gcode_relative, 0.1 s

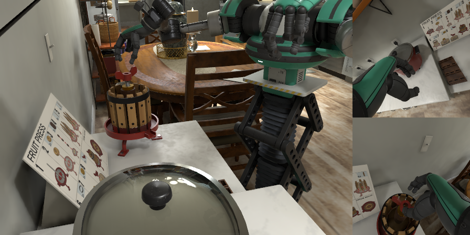R 538 -303 338, 38 2 -92, 24 -97 8, 46, tips 14 16 124, 23 77 126, 6 77 125, -10 41 61, -22 40 56. L 536 313 456, -1 -1 -100, -96 27 1, 33, tips 15 -23 124, 23 -71 126, 6 -71 125, -10 -40 66, -22 -39 59. Base. Camera 1092 633 591, -58 -70 -42, -76 65 -3

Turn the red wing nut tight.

T1 G91 G1 X0.2 Y0.0 Z0.7 A0.0 B0.0 C0.0 S46.6
T1 M100 (ring) 0.0 0.4 1.5
T2 G91 G1 X0.0 Y0.0 Z0.0 A0.0 B0.0 C0.0 S33.7
